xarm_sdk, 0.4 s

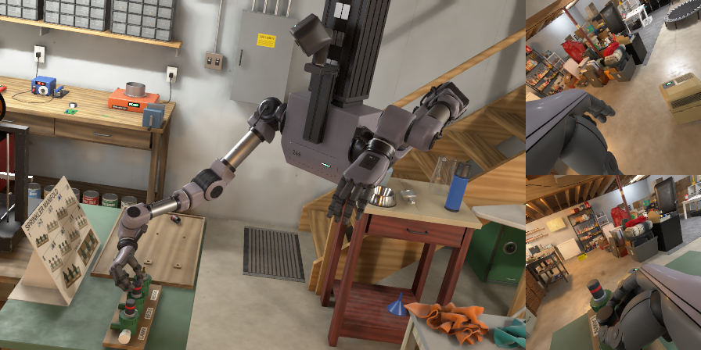R 633 -211 115, 1 84 -54, 100 0 2, 20, tips 17 30 124, 22 65 125, 5 63 124, -12 43 56, -28 40 51. L 593 425 635, 0 0 -100, -100 0 0, 96, tips 15 12 123, 26 -105 124, 5 -106 125, -16 -106 122, -40 -102 103. Base. Camera 1706 973 1148, -76 -55 -36, -62 76 16
right.set_servo_cartesian([632.9, -210.9, 114.6, 178.2, -57.5, 91.6])
right.set_gripper_position(174)
right.move_thumb(17.2, 29.8, 124.1)
right.move_index(22.1, 65.4, 125.0)
right.move_middle(5.0, 63.4, 124.4)
right.move_ring(-11.8, 42.7, 56.0)
right.move_little(-27.8, 40.4, 50.8)
left.set_servo_cartesian([593.0, 424.6, 634.6, -179.8, -0.1, -90.0])
left.set_gripper_position(850)
left.move_thumb(15.0, 12.0, 123.1)
left.move_index(25.9, -105.4, 124.4)
left.move_middle(5.0, -106.2, 125.3)
left.move_ring(-16.1, -106.4, 121.7)
left.move_little(-39.7, -102.0, 103.2)
base.move(0.0, 0.0, 0.0)

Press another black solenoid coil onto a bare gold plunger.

right.set_servo_cartesian([629.9, -210.7, 102.1, 179.1, -56.9, 90.9])
right.set_gripper_position(44)
right.move_thumb(18.9, 62.9, 110.0)
right.move_index(21.2, 48.0, 119.1)
right.move_middle(5.0, 48.2, 117.8)
right.move_ring(-11.7, 42.8, 56.0)
right.move_little(-27.8, 40.4, 50.4)
left.set_servo_cartesian([592.4, 424.8, 634.2, -179.9, 0.0, -90.0])
base.move(-0.1, 0.0, 0.0)
